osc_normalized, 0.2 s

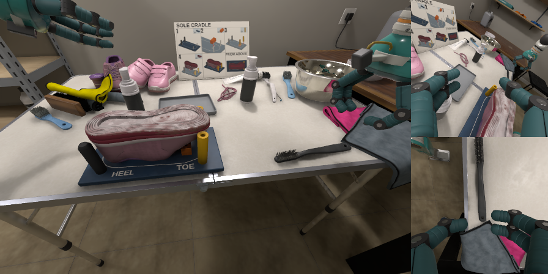R 428 -344 108, 0 -1 -100, 99 12 0, 33, tips 0 -26 130, 12 25 131, -12 24 130. L 592 156 242, 30 -89 -35, -82 -43 39, 64, tips 0 41 145, 12 -39 146, -12 -40 147. Base. Head -6 41. Camera 189 -9 294, 75 -8 -66, -10 -99 0

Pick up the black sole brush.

[0.000, 0.000, 0.000, 0.000, 0.000, 0.000, 0.48, 0.000, 0.000, 0.000, 0.000, 0.000, 0.000, 0.000, 0.000, 0.000, 0.007, -0.126, 0.094, -0.256, 0.154, -0.146, -0.02, 0.000, 0.000, 0.000, 0.000, 0.000, 0.000, 0.000, 0.000, 0.000, 0.000, 0.000, 0.000, 0.000, 0.000]
